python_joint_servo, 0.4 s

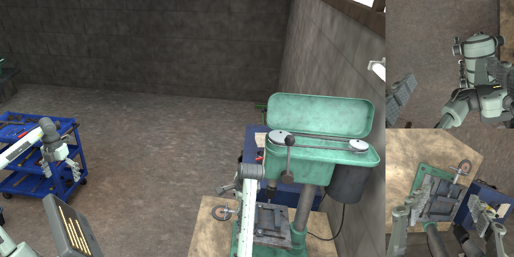R joints 21 122 26 76 -53 114 -96, 342 -489 1286, 43 12 -90, 88 18 45, 70. L joints -6 145 50 86 -29 115 -140, 356 215 1259, 0 0 -100, 0 -100 0, 116. Torso joints 291. Camera -408 -487 2010, 85 18 -50, 20 -98 0
right.servo_j([0.361, 2.136, 0.455, 1.319, -0.933, 1.993, -1.684])
right.gripper.move(0.070)
left.servo_j([-0.097, 2.538, 0.864, 1.498, -0.507, 2.010, -2.441])
left.gripper.move(0.116)
torso.move(0.291)

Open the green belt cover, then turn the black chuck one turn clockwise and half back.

right.servo_j([0.521, 2.250, -0.185, 1.253, -0.546, 2.014, -2.102])
left.servo_j([-0.098, 2.539, 0.864, 1.499, -0.508, 2.009, -2.441])
